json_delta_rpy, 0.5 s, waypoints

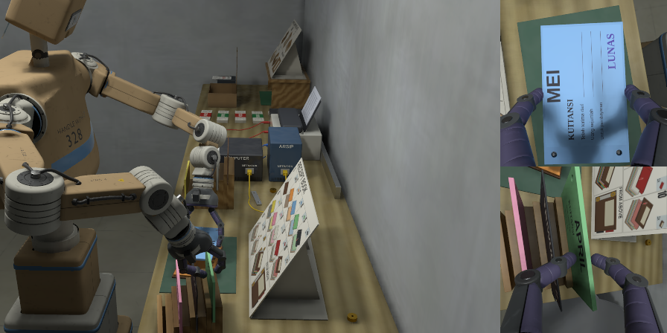R 447 -301 171, 34 43 -84, 93 -2 37, 17, tips 0 -17 146, 0 16 146. L 399 11 71, -5 -43 -90, -99 12 0, 99, tips 0 59 146, 0 -57 147. Base. Camera 510 -1379 859, 2 93 -37, 100 -1 2

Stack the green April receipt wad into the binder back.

{"right": {"position": {"x": 0.1, "y": -0.2, "z": 0.2}, "index": {"index_x": 0.0, "index_y": 0.1, "index_z": 0.1}}, "left": {"position": {"x": 0.8, "y": 0.4, "z": -3.3}, "rotation": {"roll": 0.0, "pitch": -0.1, "yaw": 0.0}, "grip": 0.67, "thumb": {"thumb_x": 0.0, "thumb_y": -13.9, "thumb_z": 0.9}, "index": {"index_x": 0.0, "index_y": 20.5, "index_z": 0.4}}, "base": {"forward": 0.1, "left": -0.1, "turn_left": 0.0}}
